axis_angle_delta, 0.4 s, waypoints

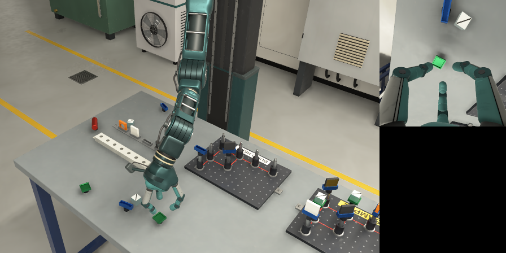R 539 235 919, -1 0 -100, -100 9 1, 48, tips 0 -32 153, 28 16 153, -28 16 152. Base. Camera 1097 783 1768, -63 -51 -59, -64 77 2

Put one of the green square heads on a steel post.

position: 0.8 -0.1 -0.6; rotation: 0.19 -0.98 -0.11 0.4; gripper: 4.8; thumb: 0.0 0.0 0.0; index: 0.1 0.1 0.1; middle: 0.1 -0.1 0.0
base: -0.1 0.0 0.0
